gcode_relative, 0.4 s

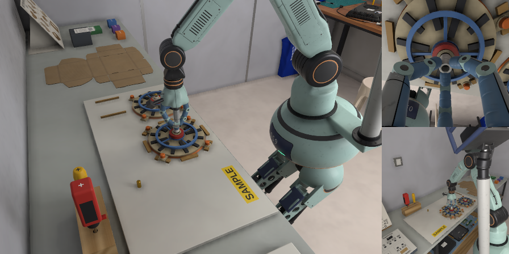R 418 -74 80, -1 0 -100, -16 -99 1, 15, tips 0 -15 146, 13 8 146, -14 8 146. Base. Camera 623 717 678, -25 -76 -60, -95 31 0

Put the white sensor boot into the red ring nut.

G91 G1 X0.0 Y0.3 Z-13.6 A0.0 B0.0 C0.0 S0.1
M100 (index) -1.3 -0.2 0.1
M100 (middle) 0.0 -1.2 -0.1
